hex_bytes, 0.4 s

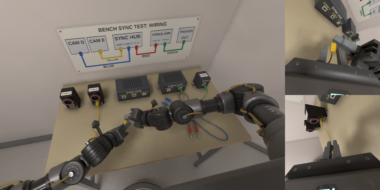R -74 605 346, -72 60 36, 65 76 1, 7. L -81 611 309, 41 50 76, 76 -65 2, 28. Base. Camera 726, 0 78 63, 100 0 0

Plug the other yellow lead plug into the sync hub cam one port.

800800800800800800FFF800800800800800800FFF800800800
